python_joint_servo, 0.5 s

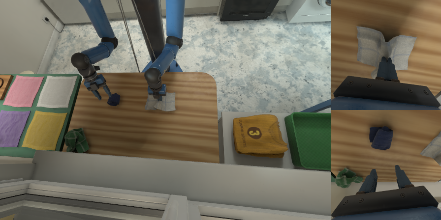R joints 1 3 126 9 -105 -17, 497 -191 288, 40 14 -91, -34 94 0, 51. L joints -15 7 109 -2 -111 13, 468 117 206, 9 0 -100, 3 100 1, 3. Torso joints 638. Base. Camera 812 276 1028, -31 -14 -94, -8 99 -12
right.servo_j([0.024, 0.060, 2.191, 0.160, -1.839, -0.299])
right.gripper.move(0.051)
left.servo_j([-0.263, 0.119, 1.901, -0.029, -1.937, 0.222])
left.gripper.move(0.003)
torso.move(0.638)
base.move(0.000, 0.000, 0.000)

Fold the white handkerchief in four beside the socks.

left.servo_j([-0.208, 0.168, 1.970, -0.076, -1.963, -0.097])
left.gripper.move(0.004)
